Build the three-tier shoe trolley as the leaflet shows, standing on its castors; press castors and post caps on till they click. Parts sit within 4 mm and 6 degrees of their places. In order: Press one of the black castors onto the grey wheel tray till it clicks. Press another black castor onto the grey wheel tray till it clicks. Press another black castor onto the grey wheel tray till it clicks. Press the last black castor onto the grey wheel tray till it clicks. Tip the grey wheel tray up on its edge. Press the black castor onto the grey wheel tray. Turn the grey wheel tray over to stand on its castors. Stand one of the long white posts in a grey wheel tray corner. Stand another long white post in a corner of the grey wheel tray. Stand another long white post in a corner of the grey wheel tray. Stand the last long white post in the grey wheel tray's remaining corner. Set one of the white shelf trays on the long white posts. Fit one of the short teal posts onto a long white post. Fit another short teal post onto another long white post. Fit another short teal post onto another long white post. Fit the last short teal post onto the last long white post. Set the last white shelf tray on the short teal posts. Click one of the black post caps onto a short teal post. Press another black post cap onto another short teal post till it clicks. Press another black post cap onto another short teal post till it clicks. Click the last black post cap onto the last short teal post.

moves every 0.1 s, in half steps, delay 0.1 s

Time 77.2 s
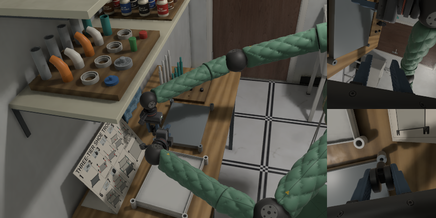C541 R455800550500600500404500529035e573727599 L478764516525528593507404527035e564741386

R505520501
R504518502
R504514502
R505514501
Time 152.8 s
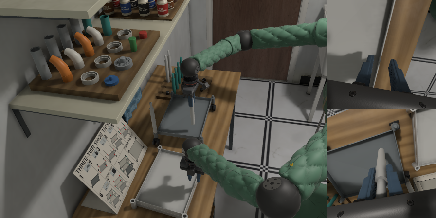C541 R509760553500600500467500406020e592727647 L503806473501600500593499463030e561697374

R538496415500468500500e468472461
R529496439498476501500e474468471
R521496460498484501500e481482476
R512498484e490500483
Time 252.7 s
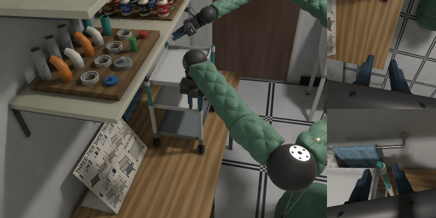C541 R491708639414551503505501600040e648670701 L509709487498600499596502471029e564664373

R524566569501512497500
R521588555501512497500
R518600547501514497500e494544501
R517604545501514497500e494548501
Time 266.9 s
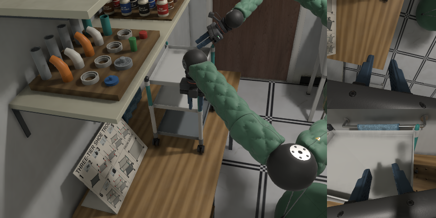C541 R520706609416555499497497600040e651666701 L509709487498600499596502471029e564663373

R515496621501520502500e562516524
R515496621501520502500e557514518
R516496623501522502500e557516518
R515498621502522503500e553514515
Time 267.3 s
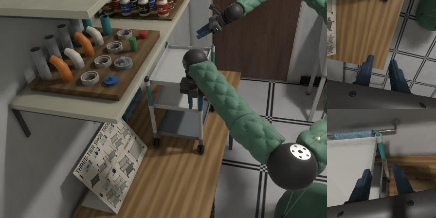C541 R523705635416553511511497599040e666670707 L509709487498600499596502471029e564664373

R515502614502520503500
R516520602499522503500
R516540583499522503500
R515568558501522502500
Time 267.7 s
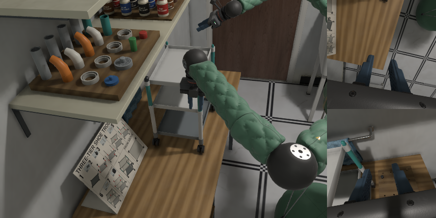C541 R526708657418551524526498596040e679673710 L509709487498600499596502471029e564664373

R515590538501520502500
R515606526501520502500e476534498
R515610521502522503500
R516612519502522503500
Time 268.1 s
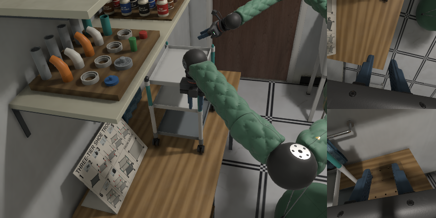C541 R529728666421550536540497592040e680680711 L509709488498600499596501471029e564664373

R517614518501520502500
R518612519501520502500
R518614519501520502500e457546490
R517612520502522503500e455544489
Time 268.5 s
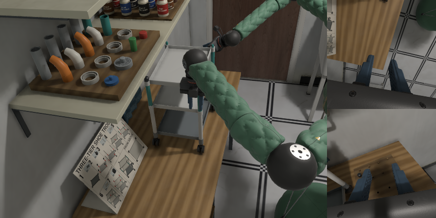C541 R532752670427549548553498584040e675690710 L509709488498600499596502471029e564664373

R516610519500520504500e452548486
R518616519499520503500e454554485
R517612520501520502500e453556483
R517610520501522502500e449554481
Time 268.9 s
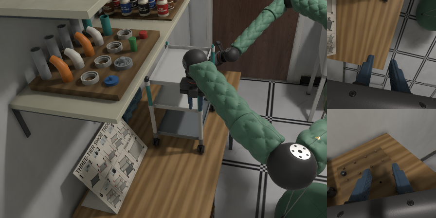C541 R534776674433547558565499576040e669699708 L509709487498600499596502471029e564663373

R517610518501522502500e447558477
R516600516501518502500e455554478
R515592514501516502500e459554478
R512568512501512502500e466540481
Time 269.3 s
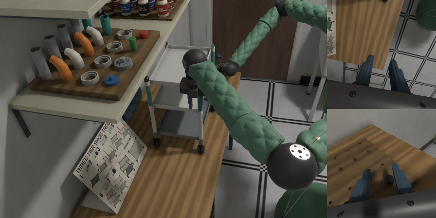C541 R537799678442546567575499566040e661710705 L509709487498600499596502471029e564663373

R508542507501508502500
R505518504
R504506500500502500500
hold
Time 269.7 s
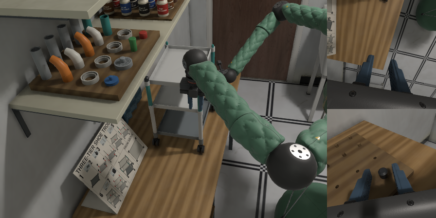C541 R539808680445545570579500562040e658716703 L509709487498600499596502471029e564663373

hold
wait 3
R500496500
hold
hold
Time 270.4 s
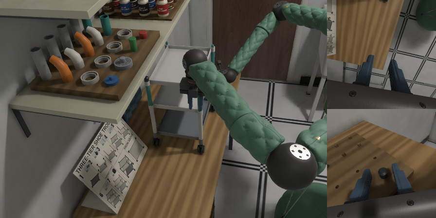C541 R539807680445545571579499562040e657716702 L509709487498600499596502471029e564663373

hold
R499504503
R497512506
R491526512
R487534517498500501500
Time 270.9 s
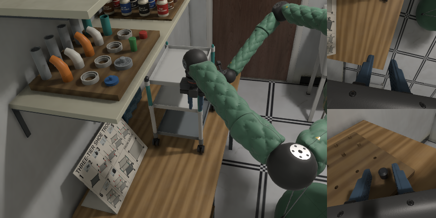C541 R538809681445545571579499561040e657716702 L509709487498600499596502471029e564663373

R488534519
R492526514
R496516509
R498508504
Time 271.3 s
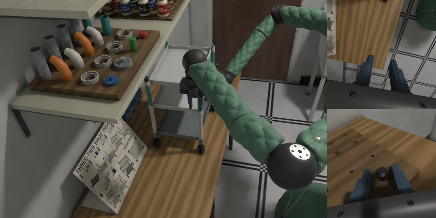C541 R535816684445545570579500561040e655720701 L509709487498600499596501471029e564663373

hold
hold
R503498501500500500460
hold
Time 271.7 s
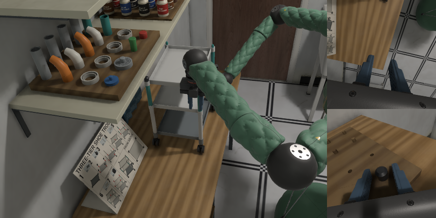C541 R534817685445545570579500561040e654720700 L509709487498600499596502471029e564663373

hold
hold
R502496499
R502488499
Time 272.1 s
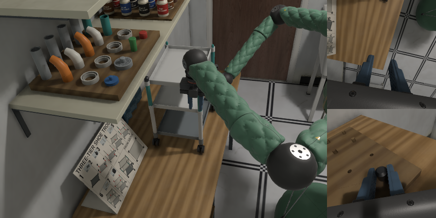C541 R534817685445545570579500561022e654720700 L509709487498600499596502471029e564663373

R502478499
R502462499e494486501
R502446499e496476505
R495428496e500470507
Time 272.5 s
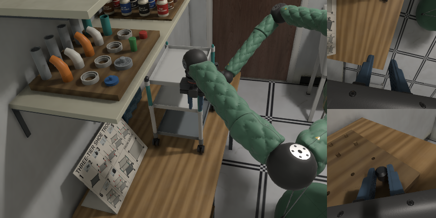C541 R535812685445545570579500561022e655718701 L509709487498600499596501471029e564663373

R489416493500498500500e499470505
R480404486e493464504
R473398481500496500500e488462503
R468394477500496500500e484464500
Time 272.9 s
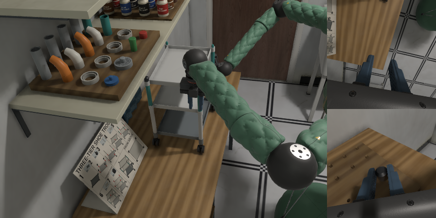C541 R531795683444545569578500563022e657711703 L509709487498600499596502471029e564663373

R465390476500496500500e480466498
R464388477500496500500e477460497
R465392476500494500500e476464495
R464388477500494500500e473462493
